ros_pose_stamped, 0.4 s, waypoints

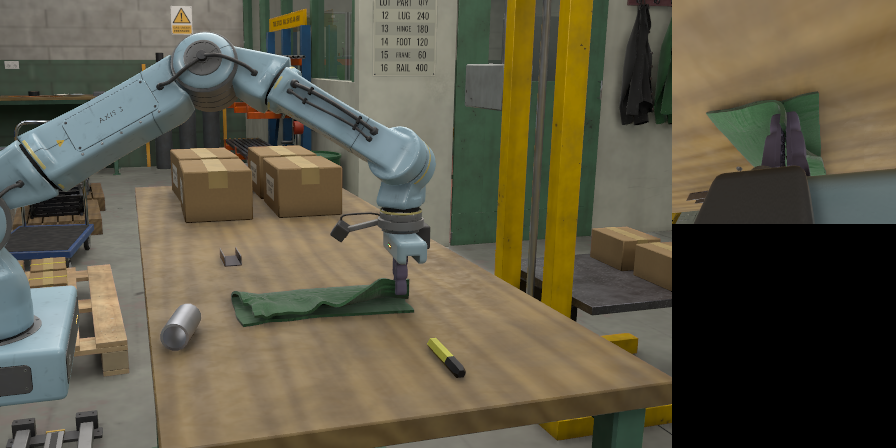R 678 -131 33, 0 0 -100, -12 -99 0, 3. Base. Camera 285 -1154 369, 27 94 -21, 96 -27 0
pose: {position: {x: 0.6777, y: -0.1314, z: 0.0325}, orientation: {x: 0.998, y: -0.062, z: 0.000, w: 0.000}}
gripper: {position: 0.0027}
base: {forward: 0.0000, left: 0.0000, turn_left: 0.000}

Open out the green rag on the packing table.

pose: {position: {x: 0.6881, y: -0.0601, z: 0.0846}, orientation: {x: 0.998, y: -0.053, z: -0.002, w: 0.037}}
gripper: {position: 0.0002}
base: {forward: 0.0000, left: 0.0002, turn_left: 0.000}
